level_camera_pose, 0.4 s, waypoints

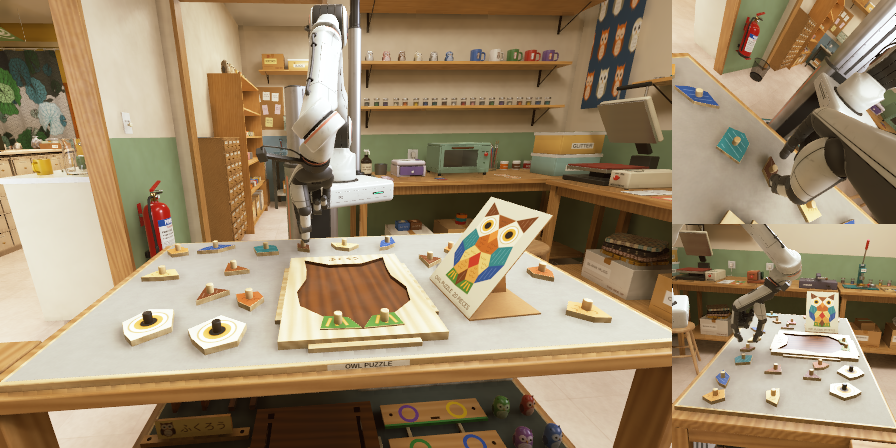R -86 236 765, 0 100 2, -23 -2 97, 17, tips 21 39 177, 21 94 178, 9 62 106, -14 57 94, -31 56 84. Base. Camera 1119, 0 27 96, 100 1 0
R478559441500600502477498597017t500500500i500500500m500500500r500500500l500500500 B500500500

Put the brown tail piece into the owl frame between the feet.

R478563442500600501477499597005t500507500i501488500l500500499
